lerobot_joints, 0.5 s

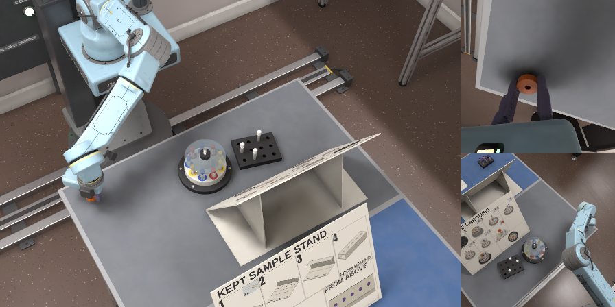R joints -4 65 -60 84 37 78 -42, 591 -272 20, 0 0 -100, 73 68 0, 30. Torso joints 484. Camera 1476 -425 1445, -47 32 -82, 52 85 3
{"j1.pos": -3.9, "j2.pos": 65.3, "j3.pos": -59.8, "j4.pos": 83.7, "j5.pos": 37.4, "j6.pos": 77.7, "j7.pos": -41.5, "grip.pos": 42, "t1.pos": 484.0}

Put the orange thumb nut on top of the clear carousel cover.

{"j1.pos": -9.7, "j2.pos": 57.0, "j3.pos": -56.5, "j4.pos": 86.7, "j5.pos": 29.6, "j6.pos": 76.0, "j7.pos": -57.1, "grip.pos": 1, "t1.pos": 483.2}
